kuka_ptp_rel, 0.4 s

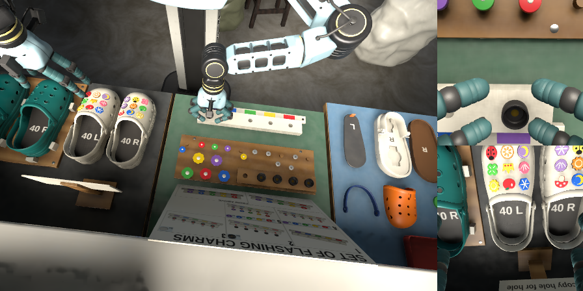R joints 106 51 -92 103 -78 98 142, 465 -211 239, 0 0 -100, 0 100 0, 112, tips 19 -66 131, 19 66 131, -19 66 131, -19 -66 131. L joints 81 52 -102 128 -120 77 -6, 393 152 43, 22 2 -98, 5 -100 -1, 28, tips 19 22 109, 19 -22 109, -19 -22 109, -19 22 109. Torso joints 635. Base. Camera 735 189 710, -36 1 -93, -15 99 6

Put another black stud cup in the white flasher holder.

R: PTP_REL {A1 -0.01, A2 0.06, A3 0.00, A4 0.01, A5 -0.01, A6 -0.01, A7 -0.05}
L: PTP_REL {A1 0.76, A2 6.75, A3 1.26, A4 -8.77, A5 2.14, A6 -6.31, A7 -14.52}
L: GRIP(28.7)
